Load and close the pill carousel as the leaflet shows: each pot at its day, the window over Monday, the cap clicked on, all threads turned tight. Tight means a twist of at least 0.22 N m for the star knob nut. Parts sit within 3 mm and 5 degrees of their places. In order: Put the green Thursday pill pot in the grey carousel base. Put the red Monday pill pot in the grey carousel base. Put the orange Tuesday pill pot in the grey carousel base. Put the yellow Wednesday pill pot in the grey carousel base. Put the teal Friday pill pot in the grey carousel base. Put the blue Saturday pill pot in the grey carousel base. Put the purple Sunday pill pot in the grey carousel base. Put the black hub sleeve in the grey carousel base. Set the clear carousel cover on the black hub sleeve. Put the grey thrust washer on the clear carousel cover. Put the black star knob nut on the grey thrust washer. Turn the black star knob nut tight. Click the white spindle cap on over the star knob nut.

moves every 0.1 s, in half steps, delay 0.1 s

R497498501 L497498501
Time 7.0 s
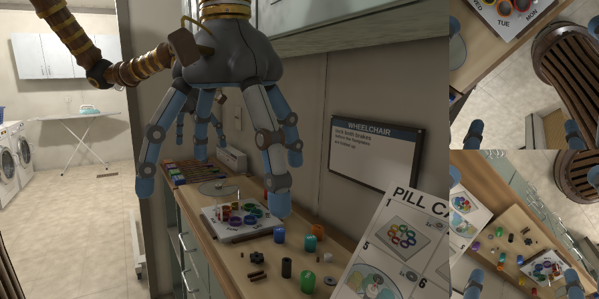C515 R500528335500600500457500590195t500390679i609500679m500609679r391500679e430472259 L472549448500600500543500410195t500610679i610500679m500390679r390500679e387493508

B500505500
B501516500
L494500504 B503531500
R491494512 B504544500
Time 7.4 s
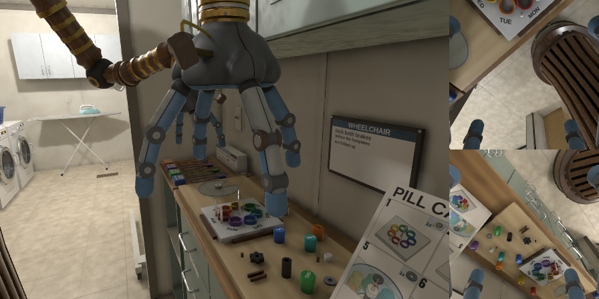C515 R498529340499600501457499590195t500390679i609500679m500609679r391500679e428472265 L470549452500600501543501410195t500610679i610500679m500390679r390500679e385493514

B504553500
B504556500
B504553500
B504545500
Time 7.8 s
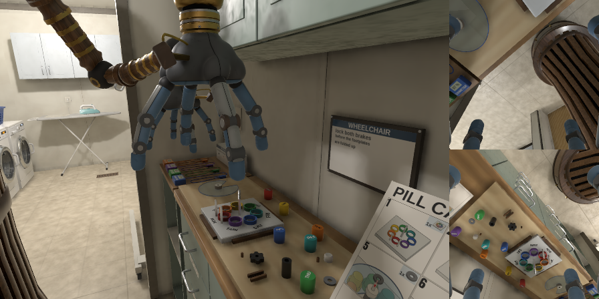C515 R488528366500600500457500590195t500390679i609500679m500609679r391500679e420473287 L460549478500600499543500410195t500610679i610500679m500390679r390500679e376493536

B503533500
B501518500
hold
hold
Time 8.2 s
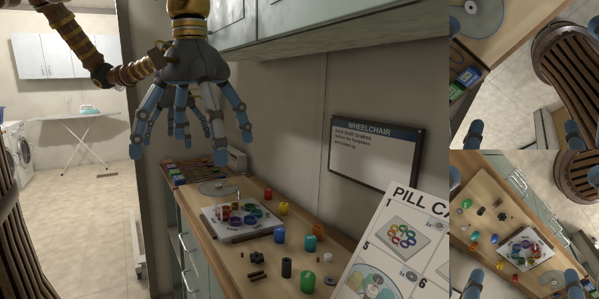C515 R485528373500600500457500590195t500390679i609500679m500609679r391500679e415472296 L457549486500600500543500410195t500610679i610500679m500390679r390500679e374493545

hold
hold
hold
hold
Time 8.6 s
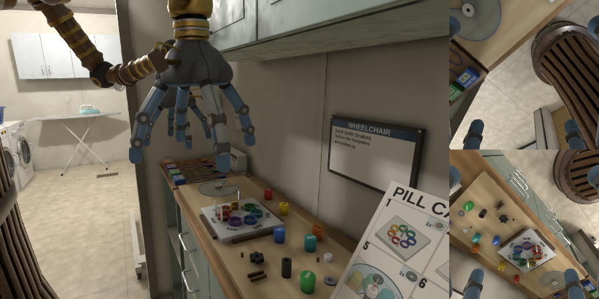C515 R486529371500600500457500590195t500390679i609500679m500609679r391500679e416472296 L458549484500600500543500410195t500610679i610500679m500390679r390500679e373493545

R496502505 L497504503 B500500500
R497516497e502518501 L497516497e505518498
R498534493e502536501 L498532495e505536498
R500546496e504544501 L497544497e503544499
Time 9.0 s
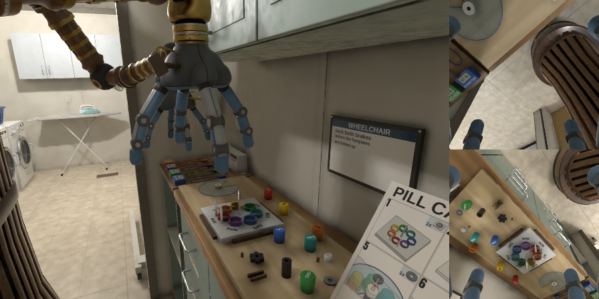C515 R485533372500600500457500590195t500390679i609500679m500609679r391500679e416476296 L457553485500600500543500410195t500610679i610500679m500390679r390500679e373497544

R498548499e504542501 L498548499e501542498
R497544503e503542503 L497546503e501542498
R496532505e504540501 L496534505e504538501
R494514504e506528500 L497516503e506526502
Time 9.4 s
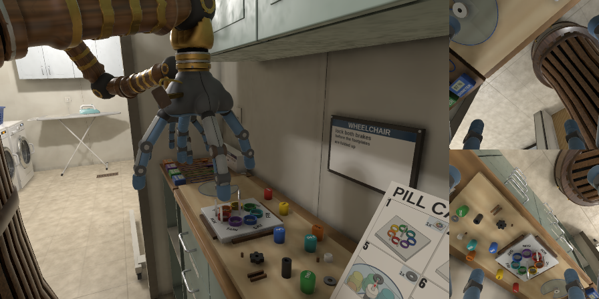C515 R486542372500600500457500590195t500390679i609500679m500609679r391500679e416485295 L458563484500600500543500410195t500610679i610500679m500390679r390500679e373506544

hold
hold
hold
L496500500
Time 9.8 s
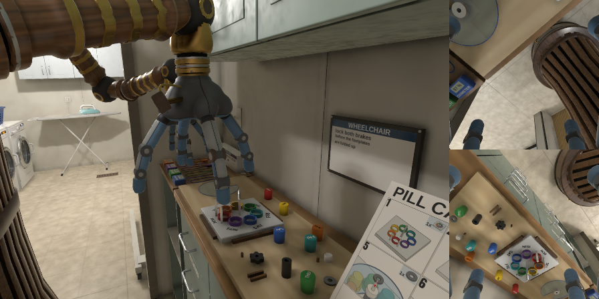C515 R485543372500600500457500590195t500390679i609500679m500609679r391500679e416487295 L458563484500600500543500410195t500610679i610500679m500390679r390500679e373507544

R497500501
Ri504500499r496500499
Ri514500494r486500494
Ri521500489r479500489
Ri524500486r476500486
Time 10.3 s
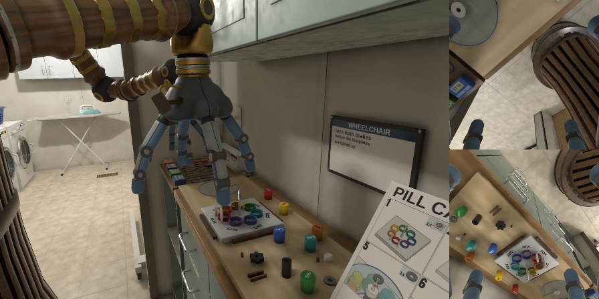C515 R486543372500600500457500590195t500390679i618500676m500609679r382500676e416487295 L458563484500600500543500410195t500610679i610500679m500390679r390500679e373507544

Ri518500489r482500489
Ri513500491r487500491
Ri510500493r490500493
Ri507500494r493500494
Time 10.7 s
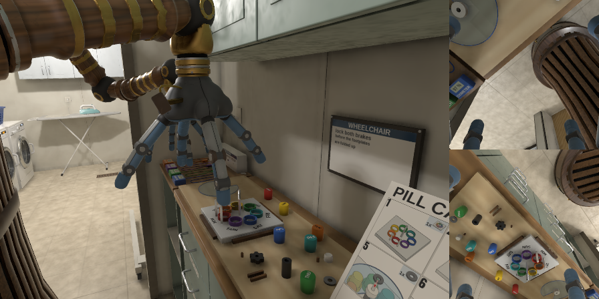C515 R486543372500600500457500590195t500390679i640500662m500609679r360500662e416487295 L458563484500600500543500410195t500610679i610500679m500390679r390500679e373507544

Rt500501500m500499500
R492508499t500507500m500494500 L490500513
R486522499t500512500m500488500 L481500531
R481544503t500511500m500489500 L468498554e460494531
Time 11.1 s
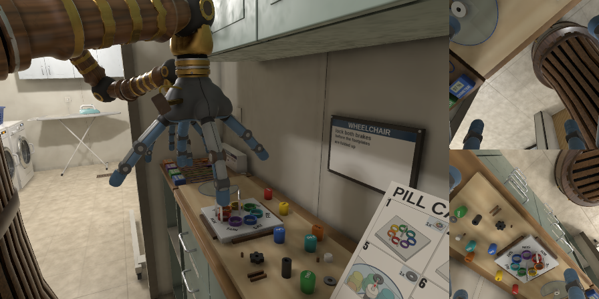C515 R485545371500600500457500590191t500395679i645500658m500605679r355500658e414487295 L457564486500600500543500410195t500610679i610500679m500390679r390500679e370507546

R481562510t500508500m500489500 L457498576e444488544
R493574523t500506500m500489500 L451498591e434484547
R508578535t500505500m500489500 L447498595e430478548
R519576544t500506500m500489500 L447500595e428474547
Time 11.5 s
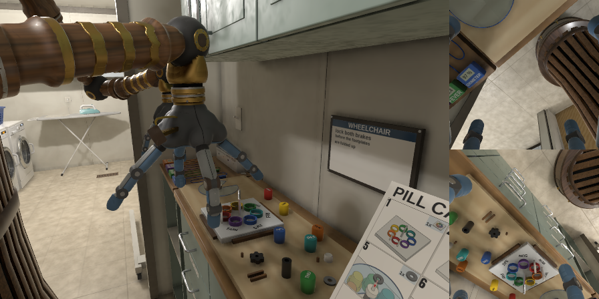C515 R483559375499600500457500590164t500407679i646500657m500590679r354500657e413492299 L448563503501600500543500410195t500610679i610500679m500390679r390500679e355504556

R526572549t500507500m500489500 L449500596e429472543
R527566547t500508500m500489500 L449500596e429470539
R522558541t500508500m500489500 L447498595e430468537
R517544533t500508500m500489500 L448498589e434468532
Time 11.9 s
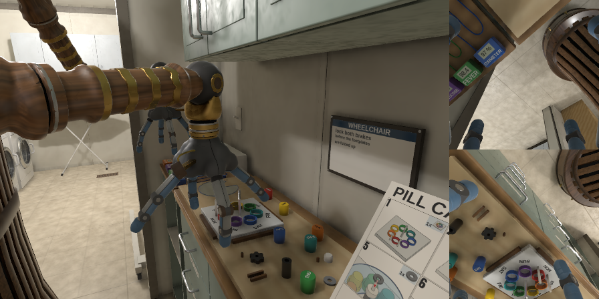C515 R489575384499600500457500590142t500416679i646500657m500577679r354500657e420499309 L437564524500600500543500409195t500610679i610500679m500390679r390500679e338497565

R511528521t500508500m500489500 L452498584e440470526
R504514512t500508500m500488500 L463498567e456476519
R500504504t500508500m500488500 L474498545e471484512
Rt500508500m500488500 L487500523
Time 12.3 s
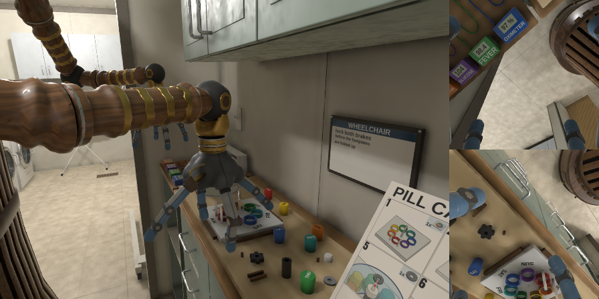C515 R491581389499600500457500590118t500426679i646500657m500564679r354500657e422501312 L428563541500600500543500410195t500610679i610500679m500390679r390500679e327492569

Rt500511500m500487500 L494500509
Rt500512500m500487500
Rt500512500m500487500
Rt500513500m500487500
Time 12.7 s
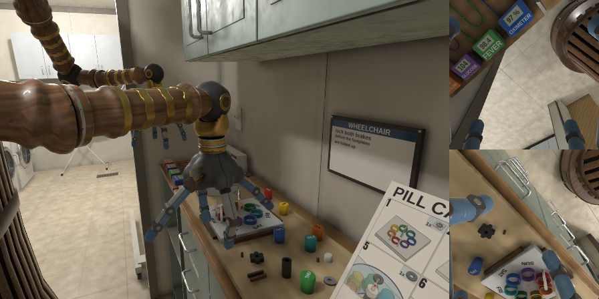C515 R492581389500600500457500590090t500439679i646500657m500548679r354500657e422501312 L427563543500600500543500410195t500610679i610500679m500390679r390500679e326491570

Rt500513499m500487499
R496498499t500513499m500488499 L496498499
R496498499t500513500m500494500
R496498499t500511500m500496500 L496498499
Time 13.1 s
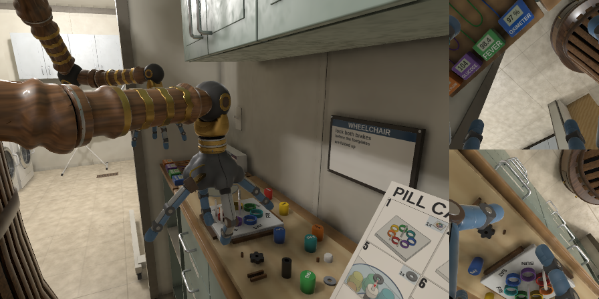C515 R492581389500600500457500590059t500455679i646500657m500534679r354500657e421501312 L427563543500600500543500410195t500610679i610500679m500390679r390500679e326491570

Rt500511500
Rt500503498i499500501m500493497r501500501
Rt500499500i501500500m500499500r499500500
Rt500501500e497506507
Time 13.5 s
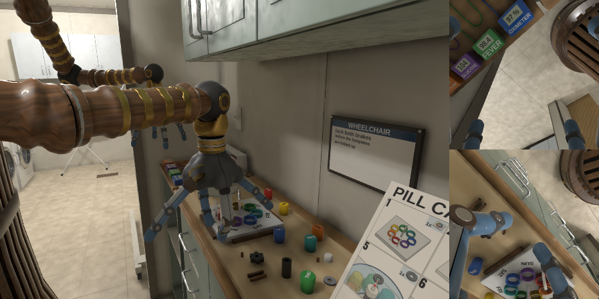C515 R491581389500600500457500590044t500466678i645500658m500529678r355500658e421501312 L426563543500600500543500410195t500610679i610500679m500390679r390500679e326491570

Rt500509498i497500503m500491496r503500503e481520521
Rt500517493i493500506m500478489r507500506e467534534
Rt500500501i500500499m500503501r500500499e462540541
Rt500495503i503500498r497500498e463538544
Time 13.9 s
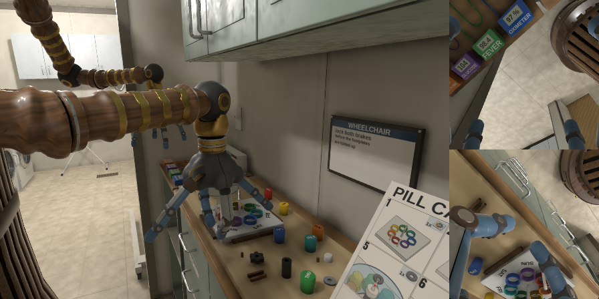C515 R491581389500600500457499590020t500477674i642500661m500516672r358500661e415507318 L427563543500600500543500410195t500610679i610500679m500390679r390500679e326491570

Re467536545 L498498499
Re469534546
Re470532548
Re471530551
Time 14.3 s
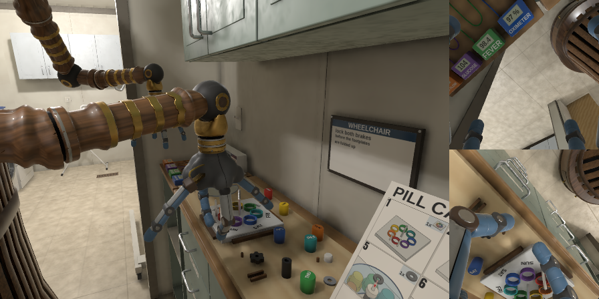C515 R491581389500600501457499590042t500469679i646500657m500531679r354500657e407514327 L426563543500600500543500410195t500610679i610500679m500390679r390500679e326491570

Re473528552
Re475526552
Re478524551
Re479522552
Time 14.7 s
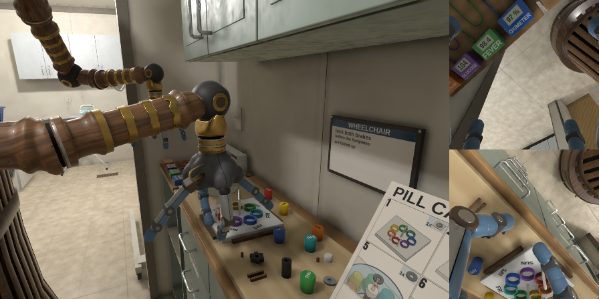C515 R491581389500600501457499590043t500469679i646500657m500531679r354500657e401520338 L426563543500600500543500410195t500610679i610500679m500390679r390500679e326491570

Re479520552
Re482518551
Re485516548
Re488514547
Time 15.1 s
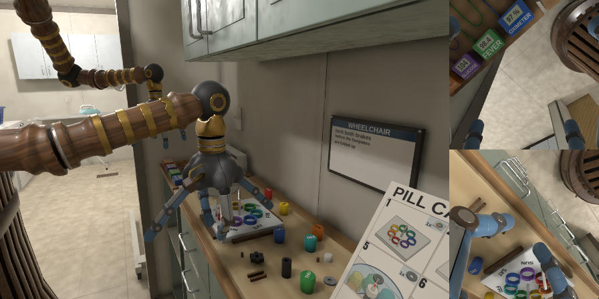C515 R491581389500600501457499590043t500469679i646500657m500531679r354500657e396523348 L426563543500600500543500410195t500610679i610500679m500390679r390500679e326491570

Re489512545
Re489510543
Re492510542
Re494508538
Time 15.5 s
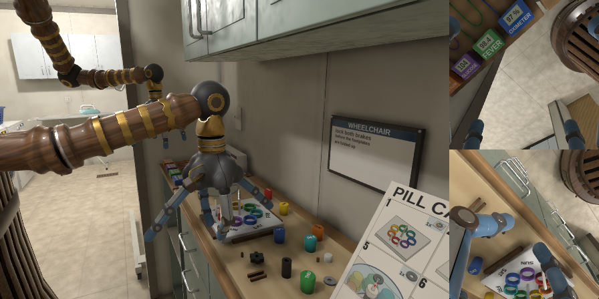C515 R491581389500600500457500590043t500469679i646500657m500531679r354500657e393526356 L426563543500600500543500410195t500610679i610500679m500390679r390500679e326491570

Re495506535
Re496506533
Re496506531
Re497504529
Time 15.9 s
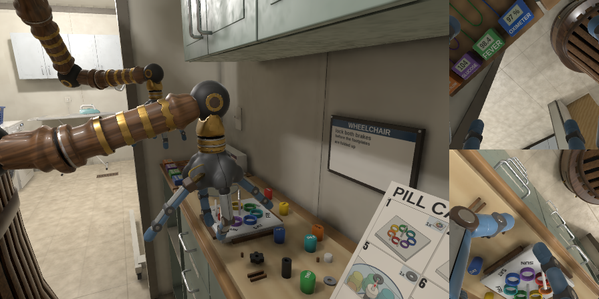C515 R491581389500600500457500590043t500469679i646500657m500531679r354500657e392527362 L426563543500600500543500410195t500610679i610500679m500390679r390500679e326491570

Re499502525
Re499502523
hold
hold
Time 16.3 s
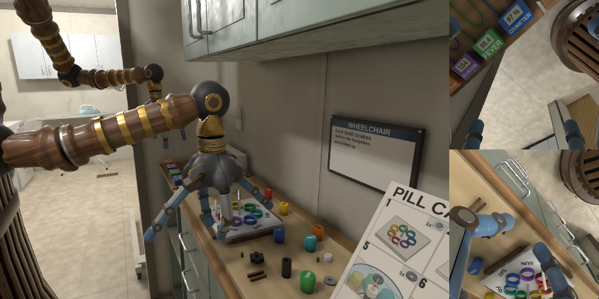C515 R491581389500600500457500590043t500469679i646500657m500531679r354500657e391527366 L426563543500600500543500410195t500610679i610500679m500390679r390500679e326491570

hold
R516504491500506500500
R537510482500512500500
R560514472500518500500
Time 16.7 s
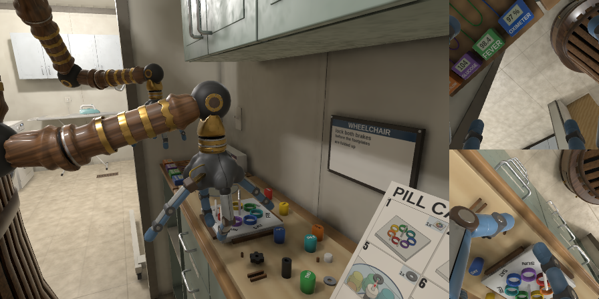C515 R494581388500600500460500592043t500469679i646500657m500531679r354500657e394527370 L426563543500600500543500410195t500610679i610500679m500390679r390500679e326491570

R580520467500522500500
R592522463498526499500
R595522460499528497500
R593522459499528497500
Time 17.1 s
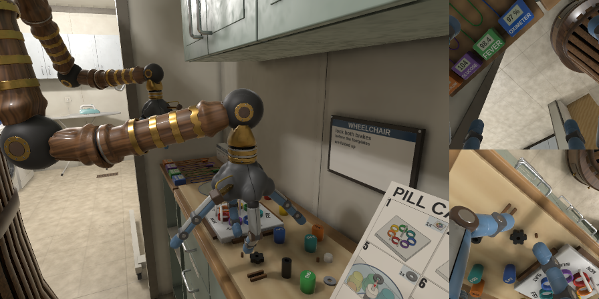C515 R512586381499600501477499597043t500469679i646500657m500531679r354500657e412526387 L427563543500600500543500410195t500610679i610500679m500390679r390500679e326491570

R592522459497528497500
R589520460497526497500
R581518463497524497500
R562514473497520497500
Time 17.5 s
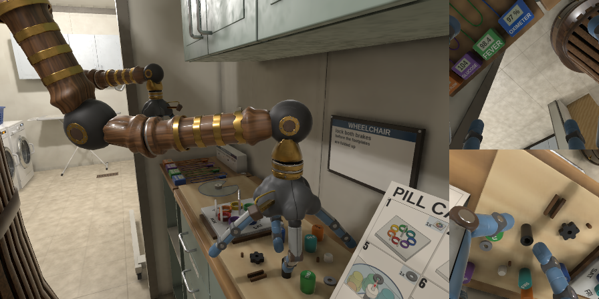C515 R532591373499600502497498600043t500469679i646500657m500531679r354500657e434518397 L426563543500600500543500410195t500610679i610500679m500390679r390500679e326491570

R539508483497512497500
R517502490497506497500
hold
hold
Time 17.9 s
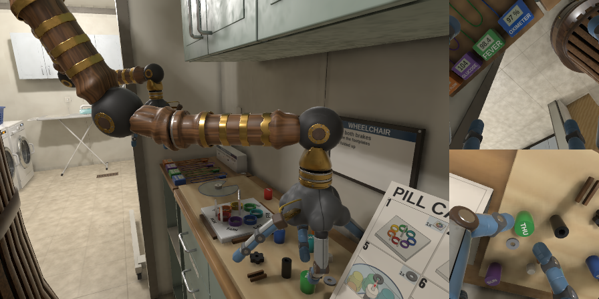C515 R540593369499600501505500600043t500469679i646500657m500531679r354500657e440516398 L427563543500600500543500410195t500610679i610500679m500390679r390500679e326491570

hold
hold
hold
R501502498
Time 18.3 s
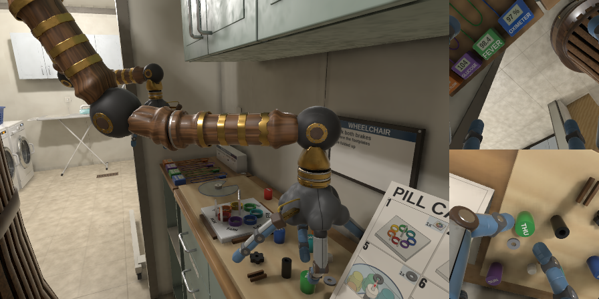C515 R540593369500600500505500600043t500469679i646500657m500531679r354500657e439516398 L426563543500600500543500410195t500610679i610500679m500390679r390500679e326491570

hold
hold
hold
R496516500
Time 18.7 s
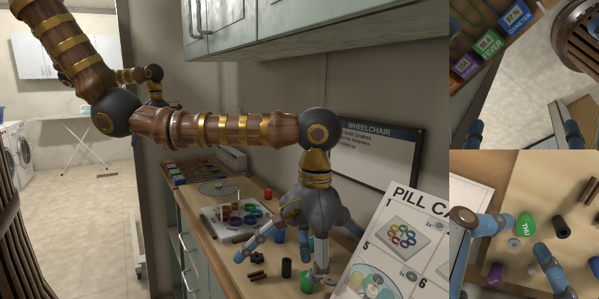C515 R540593369500600500505500600043t500469679i646500657m500531679r354500657e440516398 L426563543500600500543500410195t500610679i610500679m500390679r390500679e326491570

R496530500t500502500m500498500
R496530499t500508500m500492500
R498520499t500507500m500494500
R498510499t500503499i498500502m500494498r502500502
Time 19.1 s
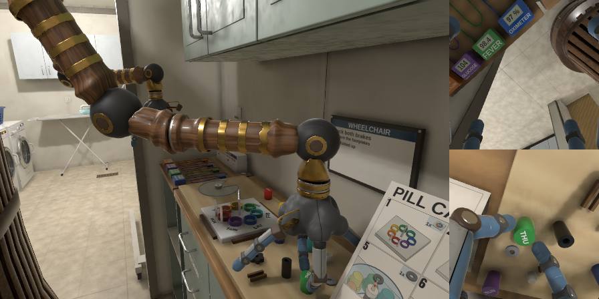C515 R540600370500600500505500600032t500475679i646500657m500526679r354500657e440516397 L427563543500600500543500410195t500610679i610500679m500390679r390500679e326491570

Rt500501500i500500501m500498500r500500501
Rt500504500m500496500
Rt500504501
Rt500499500m500499500
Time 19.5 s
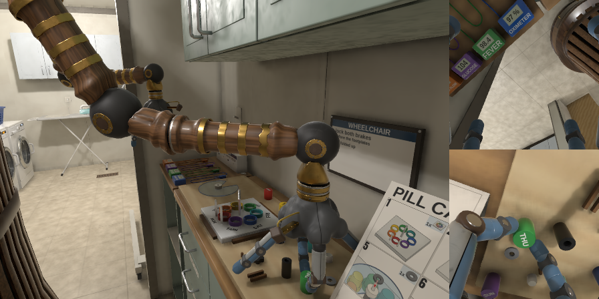C515 R540600370500600500505500600027t500477679i645500658m500524679r355500658e440516397 L426563543500600500543500410195t500610679i610500679m500390679r390500679e326491570

Rt500502498m500495497
R498490499t500506496i496500503m500490494r504500503
R499472504t500508496i492500507m500489494r508500507
R502456522500490500500i490500508r510500508
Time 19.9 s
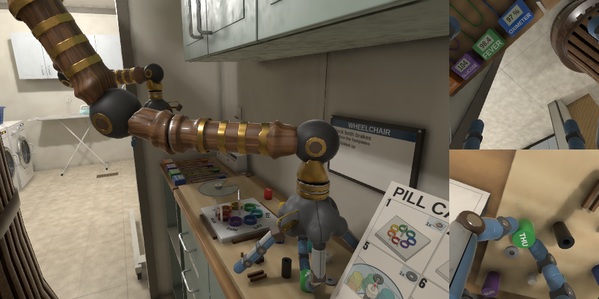C515 R540597370500600500505500600026t500476678i639500664m500522678r361500664e439516397 L427563543500600500543500410195t500610679i610500679m500390679r390500679e326491570

R507448548500474500500t500508496i493500505r507500505
R507456574499464502500i494500504m500491496r506500504e506492528
R506474593499458502500i494500504r506500504e505492530
R503488602502454501500i493500504r507500504e501494526
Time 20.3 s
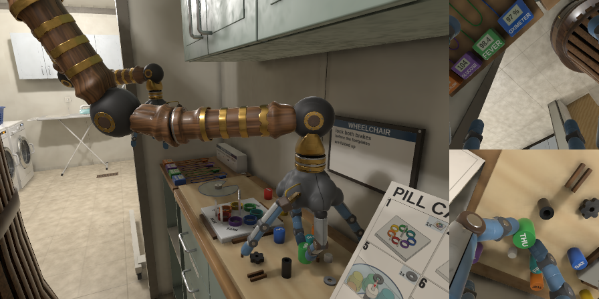C515 R541588386500600499480501598025t500477678i631500669m500522678r369500669e438516402 L426563543500600500543500410195t500610679i610500679m500390679r390500679e326491570

R496494602502454501500
R490496601500454500500i495500503r505500503
R483496599500454500500i495500503r505500503
R476496598502454501500
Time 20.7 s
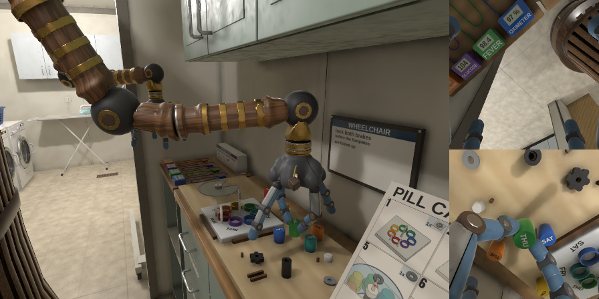C515 R540588408500600499446501584025t500478678i624500674m500522678r376500674e435516406 L427563543500600500543500410195t500610679i610500679m500390679r390500679e326491570

R472496599502454501500
R466496596502454501500e483502521
R461496594502454501500e479502520
R454498589502454501500e477504515
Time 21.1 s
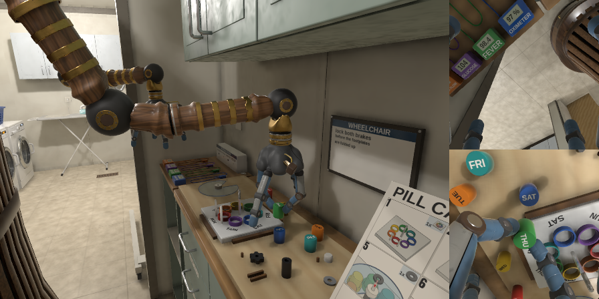C515 R533587430500600499420501560024t500478678i621500675m500522678r379500675e430517409 L426563543500600500543500410195t500610679i610500679m500390679r390500679e326491570

R448498587502454501500
R446500582502456501500
R445504573502460501500
R455512555502470501500
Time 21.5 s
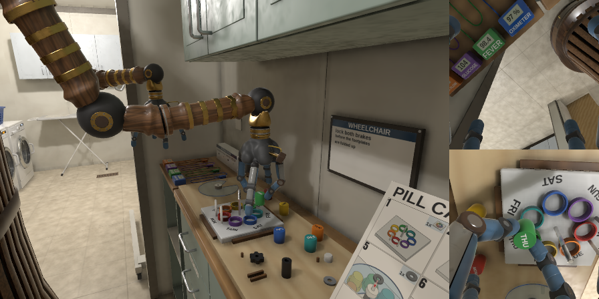C515 R521588449500600499405501530024t500478678i621500675m500522678r379500675e424519410 L426563543500600500543500410195t500610679i610500679m500390679r390500679e326491570

R472516534502482501500
R483516515
R492508503502498501500
hold
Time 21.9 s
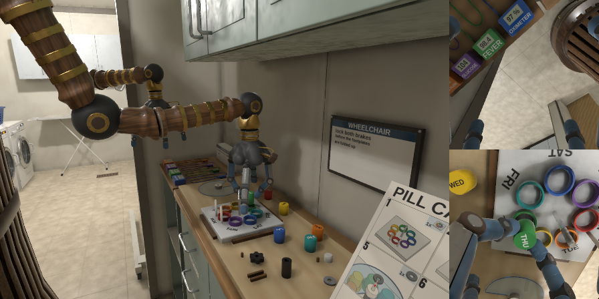C515 R517591454500600499402500522023t500478677i621500675m500521678r379500675e422519410 L426563543500600500543500410195t500610679i610500679m500390679r390500679e326491570

hold
hold
hold
R500496496
hold
